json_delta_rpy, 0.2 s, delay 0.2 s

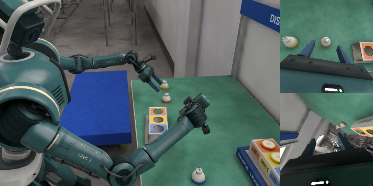R 645 -30 166, 42 85 -31, -72 11 -69, 72. L 607 291 88, 60 -34 -72, -49 -87 0, 72. Base. Camera 207 -822 704, 22 84 -49, 96 -27 -2

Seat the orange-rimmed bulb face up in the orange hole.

{"left": {"position": {"x": 15.7, "y": -10.3, "z": -25.4}, "grip": 0.58}}
